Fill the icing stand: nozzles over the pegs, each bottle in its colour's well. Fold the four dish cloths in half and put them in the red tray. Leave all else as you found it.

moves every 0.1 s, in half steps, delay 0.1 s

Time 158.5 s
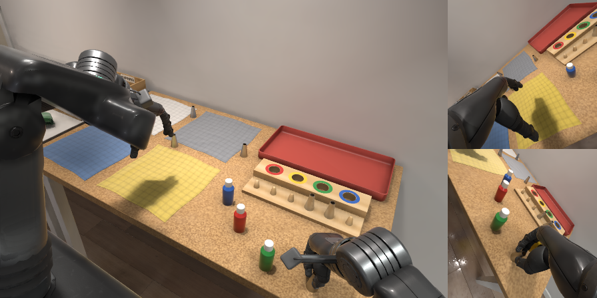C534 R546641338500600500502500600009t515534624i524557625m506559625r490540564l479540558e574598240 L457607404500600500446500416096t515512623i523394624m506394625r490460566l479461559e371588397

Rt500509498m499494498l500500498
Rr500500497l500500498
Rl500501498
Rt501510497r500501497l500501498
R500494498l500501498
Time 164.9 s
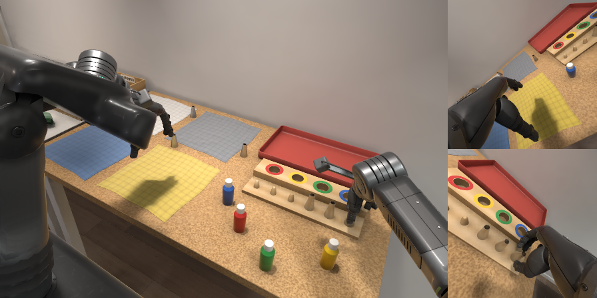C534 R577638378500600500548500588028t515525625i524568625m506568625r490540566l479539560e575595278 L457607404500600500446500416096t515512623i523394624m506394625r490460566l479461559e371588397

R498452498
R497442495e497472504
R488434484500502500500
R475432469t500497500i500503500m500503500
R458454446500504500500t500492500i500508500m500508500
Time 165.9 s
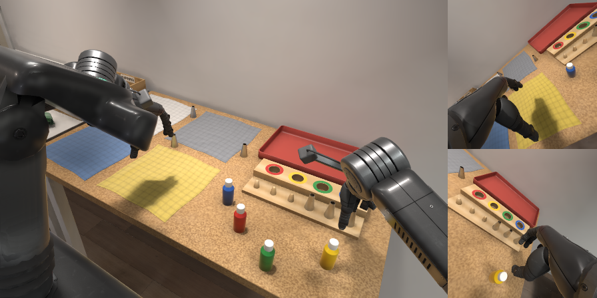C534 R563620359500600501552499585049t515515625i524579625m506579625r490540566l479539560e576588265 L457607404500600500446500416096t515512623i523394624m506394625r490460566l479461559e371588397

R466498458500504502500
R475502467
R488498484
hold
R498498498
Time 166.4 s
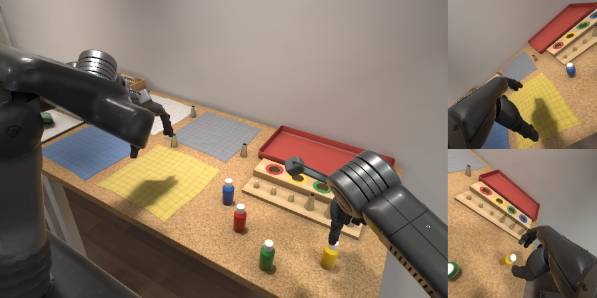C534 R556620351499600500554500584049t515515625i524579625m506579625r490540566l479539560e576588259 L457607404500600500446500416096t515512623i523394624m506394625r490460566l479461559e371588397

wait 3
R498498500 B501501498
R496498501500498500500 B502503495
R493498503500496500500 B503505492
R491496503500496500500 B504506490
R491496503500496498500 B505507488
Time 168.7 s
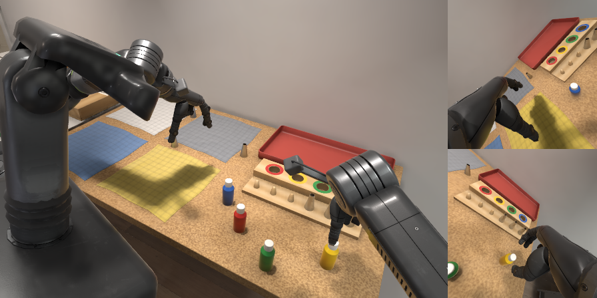C534 R556620351500600500555500584049t515515625i524579625m506579625r490540566l479539560e563588255 L480607419500600500428500430096t515512623i523394624m506394625r490460566l479461559e394588432

R491498505502494500500 B506509485
R493498503502494500500 B505507487
R494496501500496500500 B505506489
R496498499500496500500 B504505491
R496498501 B503504494
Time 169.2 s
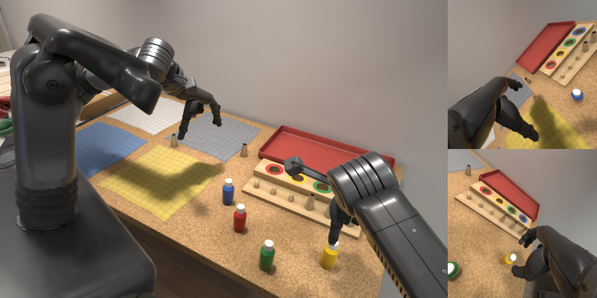C534 R556620351500600500554500584049t515515625i524579625m506579625r490540566l479539560e560588254 L485607422500600500425500434096t515512623i523394624m506394625r490460566l479461559e401588440

R496498499 B501502497
hold
hold
hold
hold
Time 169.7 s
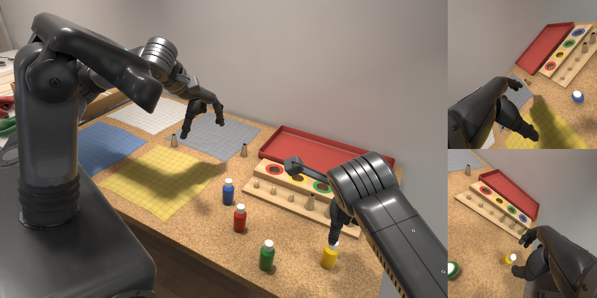C534 R556620351500600500555500584049t515515625i524579625m506579625r490540566l479539560e559588254 L487607423500600500424500435096t515512623i523394624m506394625r490460566l479461559e402588441

hold
hold
Li500502501
L504500503t500494501i500509501m500506500
L507502507t500489501i500514501m500512500
L512504512t500489501i501512500m500512500
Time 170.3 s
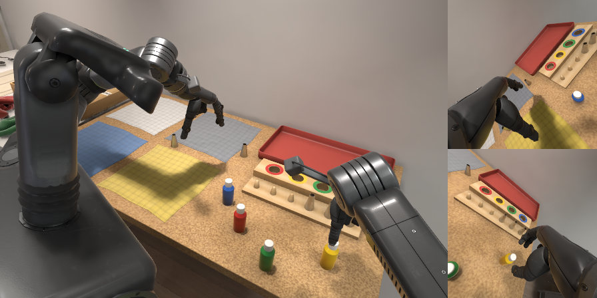C534 R556620351500600500555500584049t515515625i524579625m506579625r490540566l479539560e559588254 L487607423500600500424500435096t515511624i523398625m506395625r490460566l479461559e403588441

L516504515500498500500t500488500i501510500m500512500
L519506517t500488500i500511500m500512500
L523508520500496500500t500488500i500511500m500512500
L526508525t500488500i500511500m500512500
L530510527t500489500i500512500m500512500
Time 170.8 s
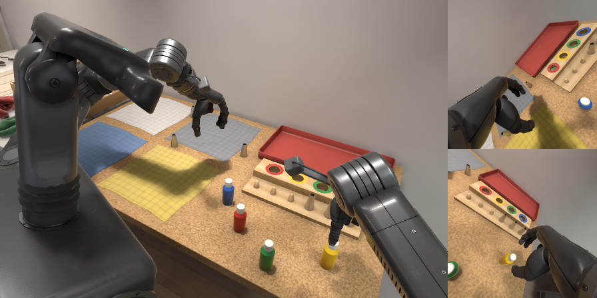C534 R556620351500600500555500584049t515515625i524579625m506579625r490540566l479539560e559588254 L492609427499600499425499434058t515491624i524419626m506416625r490460566l479461559e405589441

L531512532502496498500t500490500i500506500m500511500
L533512534t500492500i500505500m500505500
L537514534500496498500t500497500m500503500
L539514535500496500500t500501500
L540514537t500496499i500503499m500503499r500500499e529502499
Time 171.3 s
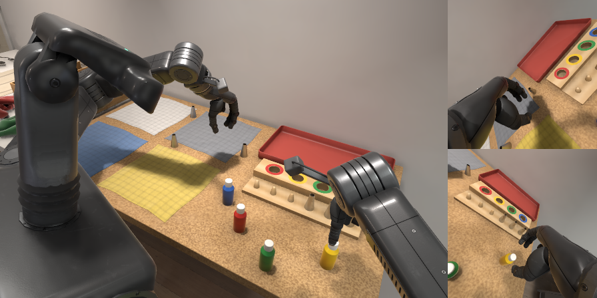C534 R556620351500600500555500584049t515515625i524579625m506579625r490540566l479539560e559588254 L501613436500600500427500432032t515477624i524430626m506430625r490460566l479461559e411591442

L540514537502496498500t500498500i500500499m501500500r499500500e527500498
L539514537i500499500r500500501
L537516534r500500501
L535520532500498500500
L530526529
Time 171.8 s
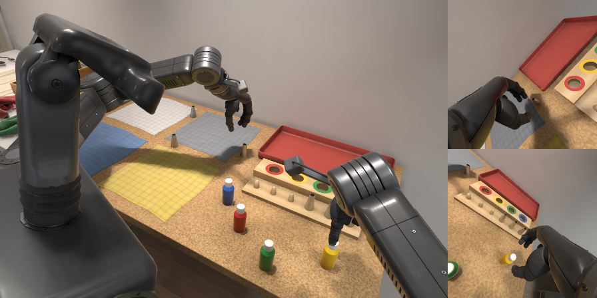C534 R556620351500600500555500584049t515515625i524579625m506579625r490540566l479539560e559589254 L511617445500600500428500430030t515476624i524431625m507431625r490460566l479461559e419592441

L523530522500498498500
L517532517
L511532510
L507530505
L502526502
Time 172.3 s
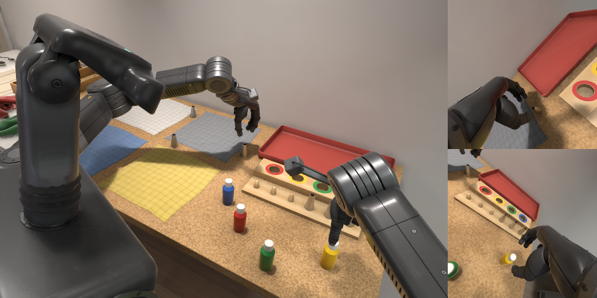C534 R556620351500600500555500584049t515515625i524579625m506579625r490540566l479539560e559589254 L517625451500600500429500429030t515476624i524431625m507431625r490460566l479461559e423596441

L500522502
L498516502
L498512500
hold
L500500498
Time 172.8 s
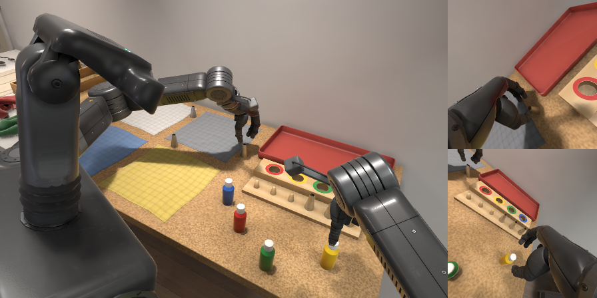C534 R556620351500600500555500584049t515515625i524579625m506579625r490540566l479539560e559589254 L518631452500600500429500429030t515476624i524431625m507431625r490460566l479461559e422599441

hold
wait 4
L496494499
hold
hold
L498498498
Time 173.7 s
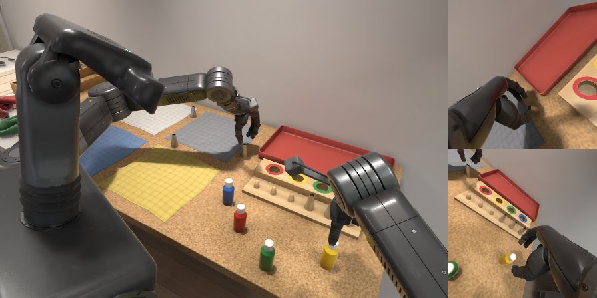C534 R556620351500600500555500584049t515515625i524579625m506579625r490540566l479539560e559589254 L518631452500600500429500429030t515476624i524431625m507431625r490460566l479461559e422599441

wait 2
L498506498
L498514498
L498522500
L498526500500498502500e498506500
L498528498
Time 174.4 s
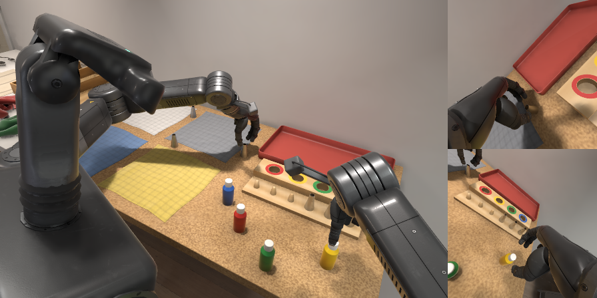C534 R556620351500600500555500584049t515515625i524579625m506579625r490540566l479539560e559589254 L518634452500600500429500429030t515476624i524431625m507431625r490460566l479461559e422600441

L498526498
L498522498
L498514500
L498506500
hold
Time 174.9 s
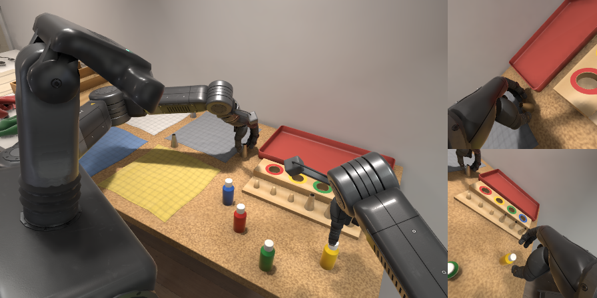C534 R556620351500600500555500584049t515515625i524579625m506579625r490540566l479539560e559588254 L518641452499600500430499429030t515476624i524431625m507431625r490460566l479461559e422602441

hold
Lt500497500i500503500m500503500
Lt500495500i500505500m500505500
Lt500495500i500505500m500505500
Lt500495500i500505500m500505500
Lt500496500i500505500m500505500
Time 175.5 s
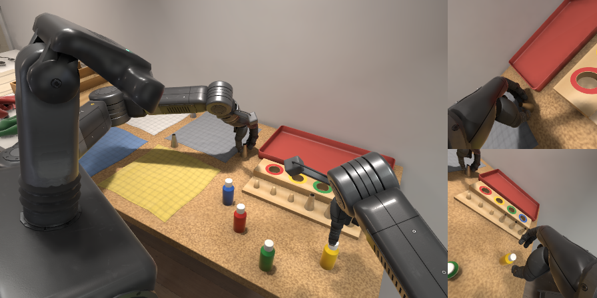C534 R556620351500600500555500584049t515515625i524579625m506579625r490540566l479539560e559588254 L518641452499600500430499429020t515471624i524436625m507436625r490460566l479461559e422602441

Lt500496500i500505500m500505500
Lt500496500i500506500m500506500
Lt500498500i500506500m500503500
Lt499500500i500506500m499500500
Lt500495498i499502499m499503498r500500499
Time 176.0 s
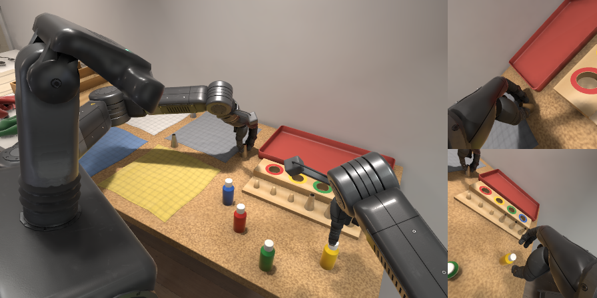C534 R556620351500600500555500584049t515515625i524579625m506579625r490540566l479539560e559588254 L518641452499600500430500429011t515468625i524443626m507441626r490460566l479461559e422602441

Lt501490497i499502498m499505498r500499498l500500499
Lt501489497m500505498r500500497l500500497
Li499503498r500500497
Li499504499m500505498r500500497l501500497
Lr500500497
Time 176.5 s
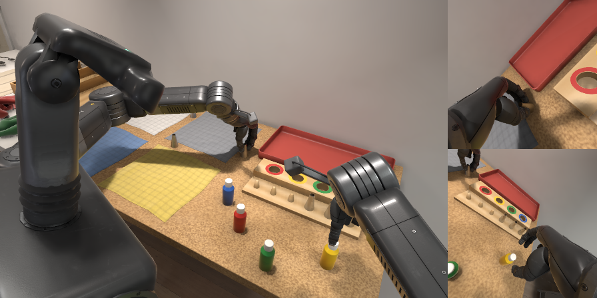C534 R556620351500600500555500584049t515515625i524579625m506579625r490540566l479539560e559588254 L518641452499600500430499429009t515466624i524443625m506441626r490460563l479461557e422602441

Lr500500497l501499498
Lm500506498r500500497l500500498
Li499505498l500500498
L498494498t500490497r500499497l500500498
L498484498l500499498
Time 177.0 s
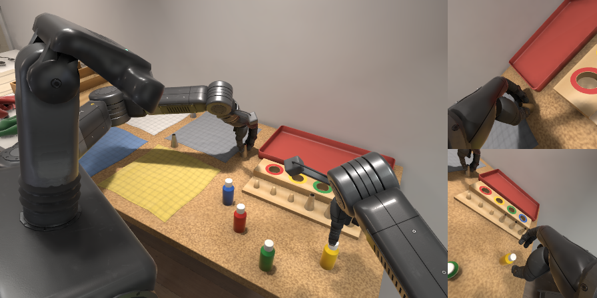C534 R556620351500600500555500584049t515515625i524579625m506579625r490540566l479539560e559588254 L518641452499600500430500429009t515466624i524443625m506442626r490460559l479460553e422602441

L498472498
L498460500m500506497r499499499l500499499
L500450498t501489497l500499499
L501442494500502500500r500498499
L508444479500504500500
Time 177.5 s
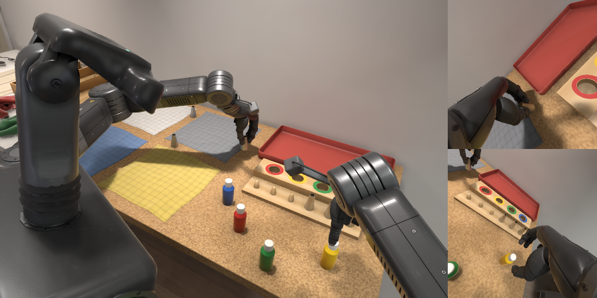C534 R556620351500600500555500584049t515515625i524579625m506579625r490540566l479539560e559588254 L518632451499600500430500429008t515466624i524444625m507442626r490458556l478459551e423600441

L519450459500504500500e530472493
L531466438500506500500t500488496m499507497e538476490
L536482427502508500500i499505498
L537494423500508500500
L537496421500510500500
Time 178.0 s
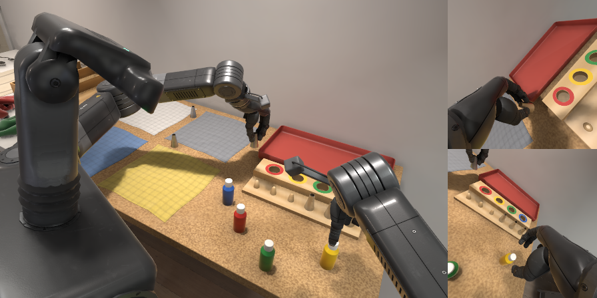C534 R556620351500600500555500584049t515515625i524579625m506579625r490540566l479539560e559588254 L525624438499600500426500433008t515466624i524443625m506442626r490457556l478458551e430594439

L537496421500510498500
L537496421500510498500
L537496421500510500500e553490476
L539496421500510500500e555488473
L539496423500508500500e554492470
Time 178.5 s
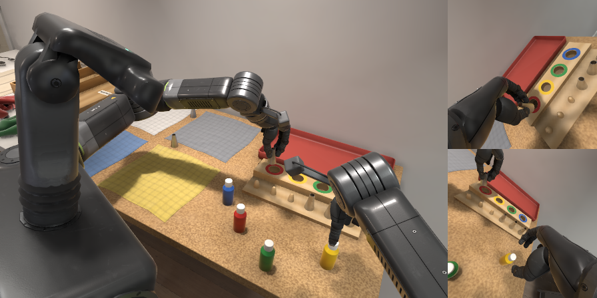C534 R556620351500600500555500584049t515515625i524579625m506579625r490540566l479539560e559588254 L535623418500600501420500439008t515466624i524443625m506442626r490457556l478458551e443593434

L536496427498508500500e552496470
L532498432498506498500e545498471
L526506441500506498500e539502474
L520518455
L513528472500504500500
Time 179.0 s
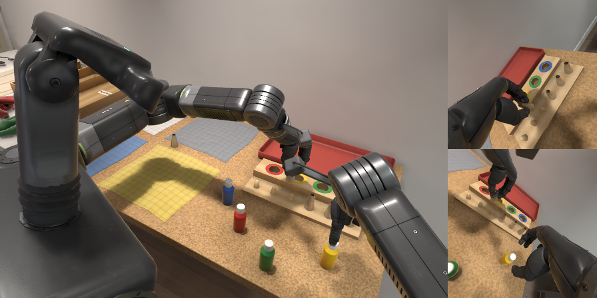C534 R557620351500600500555500584049t515515625i524579625m506579625r490540566l479539560e559588254 L544624400500600500417500444008t515466624i524443625m506442626r490457556l478458551e455592427

L504530487
L499526496
L498516500
L498506500
hold
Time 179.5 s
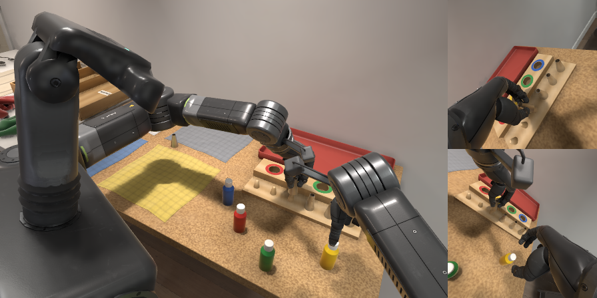C534 R557620351500600500555500584049t515515625i524579625m506579625r490540566l479539560e559588254 L546631397500600500416500445008t515466624i524443625m506442626r490457556l478458551e458595425

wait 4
L496498501
hold
hold
L498498502
hold
hold
L498504500
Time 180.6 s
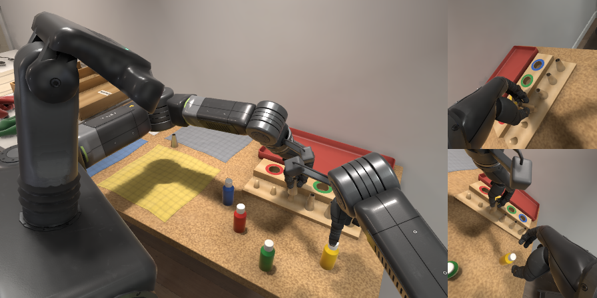C534 R557620351500600500555500584049t515515625i524579625m506579625r490540566l479539560e559588254 L546631398500600500416500445008t515466624i524443625m506442626r490457556l478458551e458596425

L498510500
L498516500
L498518500
L496518501
L496516501
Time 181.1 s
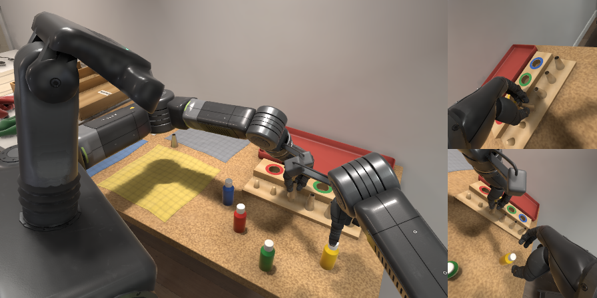C534 R557620351500600500555500584049t515515625i524579625m506579625r490540566l479539560e559588254 L546634398500600500416500445008t515466624i524443625m506442626r490457556l478458551e457598425

L498512500
L498510500
hold
hold
hold
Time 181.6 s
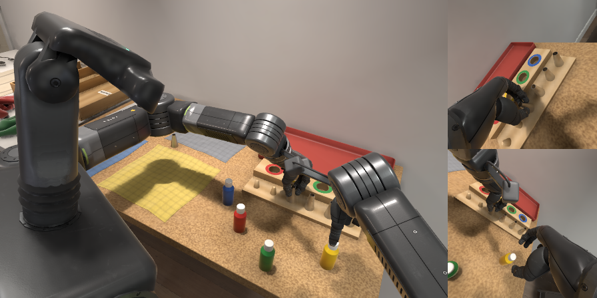C534 R557620351500600500555500584049t515515625i524579625m506579625r490540566l479539560e559588254 L546638398500600500416500445008t515466624i524443625m506442626r490457556l478458551e457600426

Lt500495498i499503499m500504498
Lt500501500i500501500m500501500
Li500499500m500499500
Lt500501500i500498500m500498500
L498498500t500501500i500497500m500497500
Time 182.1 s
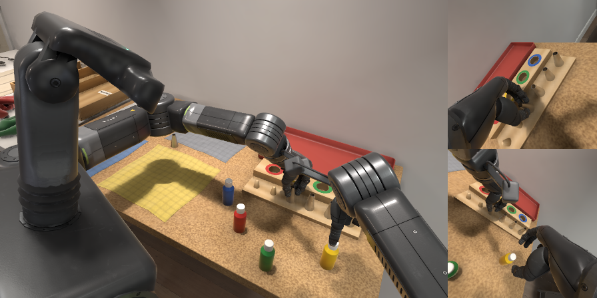C534 R557620351500600500555500584049t515515625i524579625m506579625r490540566l479539560e559588254 L546638398500600500416500445011t515468624i524443625m506441626r490457556l478458551e457600426

Lt500502500i500497500m500497500
Lt500507500i500491500m500492500r500501504l500501503
Lt500506500
Lr500503504l501502506
Lm500499499r500501505l500501503
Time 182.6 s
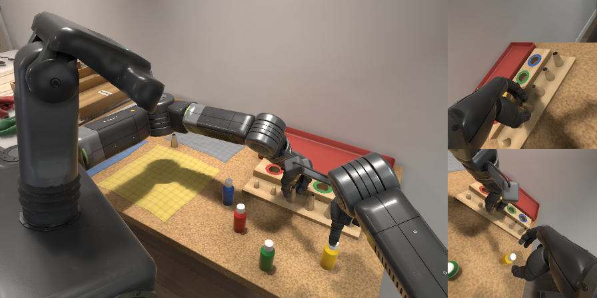C534 R557620351500600500555500584049t515515625i524579625m506579625r490540566l479539560e559588254 L546638398500600500416500445025t515473624i524434625m506433626r490458559l478459553e457600426

Lr500501505l500500503
Li499499500r499499503l500500502
Lr500500502
Ll500500502
Lr500500501
Ll501500501
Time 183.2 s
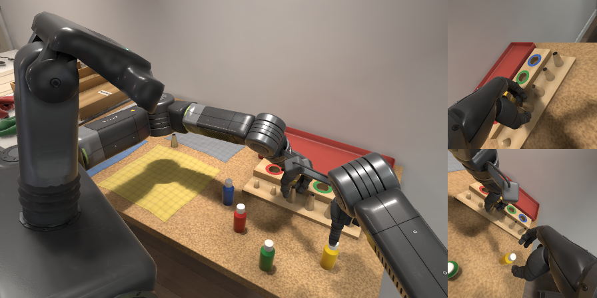C534 R557620351500600500555500584049t515515625i524579625m506579625r490540566l479539560e559588254 L546638398500600500416500445028t515475624i523432625m506432625r490460565l478460559e457600426

hold
L498496500
L498486500
L496472499
L496460499e502474498
L496452501
L488446508500498500500
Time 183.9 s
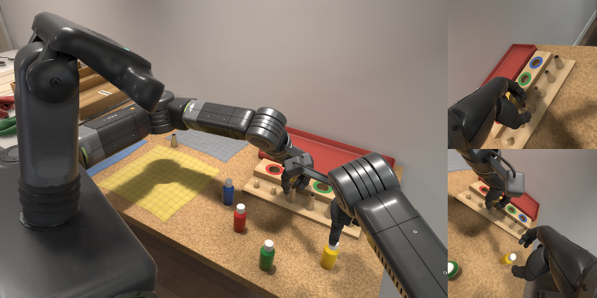C534 R557620351500600500555500584049t515515625i524579625m506579625r490540566l479539560e559588254 L546633398500600500416500445028t515475624i523432625m506432625r490459566l479460559e457597425

L475446518
L456460533500496500500
L438478546500492500500
L426490557500490500500e430500541
L417496561500490500500e420502542
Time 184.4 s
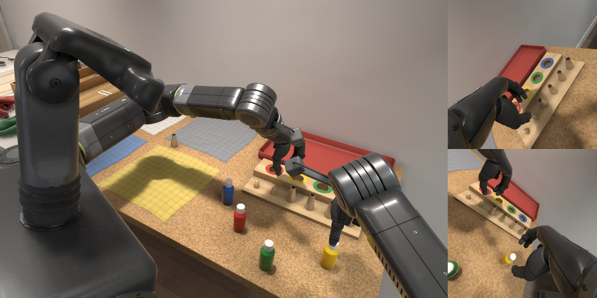C534 R557620351500600500555500584049t515515625i524579625m506579625r490540566l479539560e559588254 L538623404500600500418500443028t515475624i523432625m506432625r490459566l479460559e451592430

L414498565500490500500e415506539
L410500566500488500500e411510534
L410500568500486502500e408508529
L410500568500486502500e407506523
L410500568500486502500e404506517
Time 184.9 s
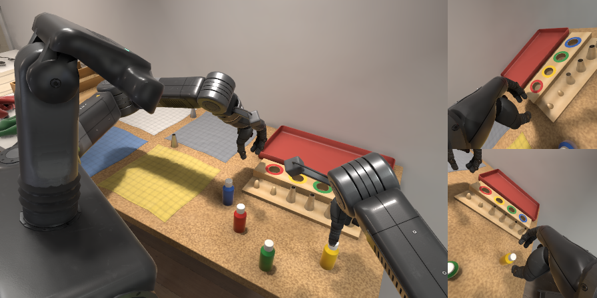C534 R556620351500600500555500584049t515515625i524579625m506579625r490540566l479539560e559588254 L516623421501600501425501434028t515475624i523432625m506432625r490459566l479460559e428594439

L410500566500488500500
L412500565500488500500
L412500566500488500500
L412500566500488502500
L412498566500488502500
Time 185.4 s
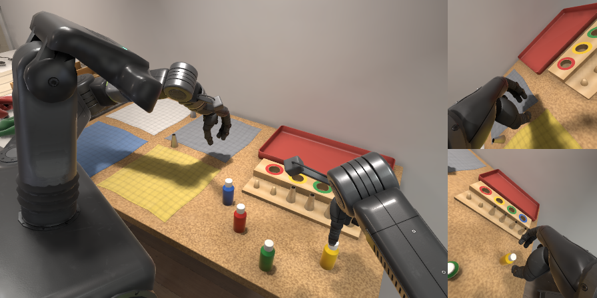C534 R556620351500600500555500584049t515515625i524579625m506579625r490540566l479539560e559588254 L495623436501600500432501427028t515475624i523432625m506432625r490459566l479460559e402596442

L412498566500490500500
L414498565500494500500
L417500561500496500500
L421504558500496500500
L438520546
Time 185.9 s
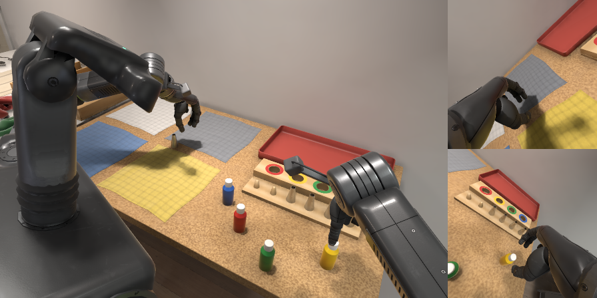C534 R556620351500600500555500584049t515515625i524579625m506579625r490540566l479539560e559588254 L471624455500600500438500421028t515475624i523432625m506432625r490459566l479460559e379598437

L454538533
L475550518
L489552506
L498546498
L498540498
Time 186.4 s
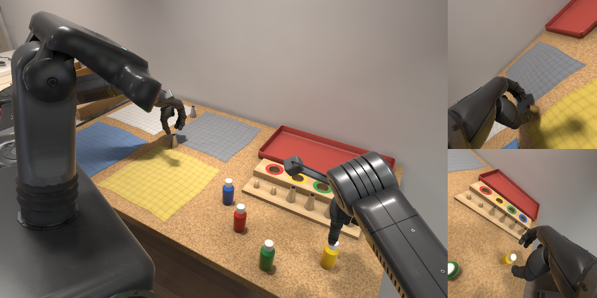C534 R556620351500600500555500584049t515515625i524579625m506579625r490540566l479539560e559588254 L461634464500600500439500421028t515475624i523432625m506432625r490459566l479460559e368599432

L500528498
L500520498
hold
hold
hold
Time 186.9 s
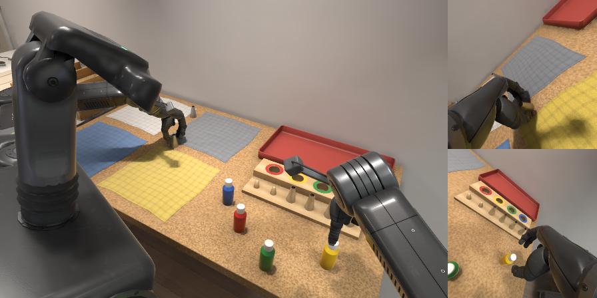C534 R556620351500600500555500584049t515515625i524579625m506579625r490540566l479539560e559588254 L460641463500600500439500421028t515475624i523432625m506432625r490459566l479460559e367600431

hold
hold
L501498496
hold
L501498496
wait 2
L500496498t500497500i500502500m500502500
Lt500495500i500504500m500504500
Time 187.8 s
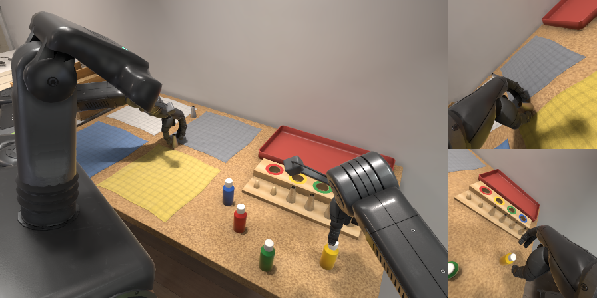C534 R556620351500600500555500584049t515515625i524579625m506579625r490540566l479539560e559588254 L461641463500600500439500421028t515475624i523432625m506432625r490459566l479460559e367600431

Lt500495500i500504500m500504500
Lt500496500i500504500m500504500
Lt500496500i500504500m500504500
Lt500496500i500504500m500504500
Lt500496500i500505500m500504500
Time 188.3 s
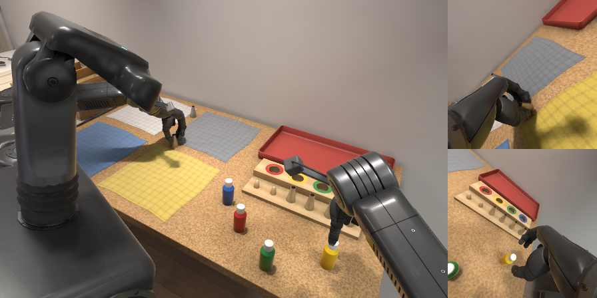C534 R556620351500600500555500584049t515515625i524579625m506579625r490540566l479539560e559588254 L461641463500600500439500421016t515468624i523437625m506438625r490459566l479460559e367600431

Lt499500500i500505500m501500500
Lt500501500i500505500m500499500
Li500505500
Lt501494498i500501499m500503499
Lt501491498i500501499m500505499r500500497l500500498
